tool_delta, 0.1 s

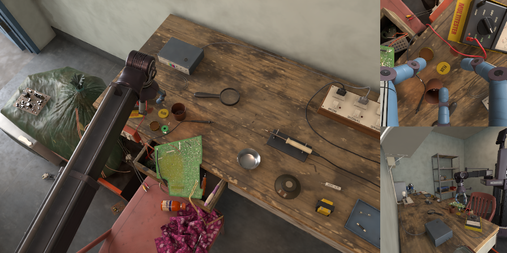R -247 937 595, -13 99 7, 26 -3 97, 62, tips 0 -40 147, 33 19 146, -33 19 146. Camera 1059, -9 88 46, 100 10 0

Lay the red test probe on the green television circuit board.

R487506498499498544521t500490500i509505500m491505500
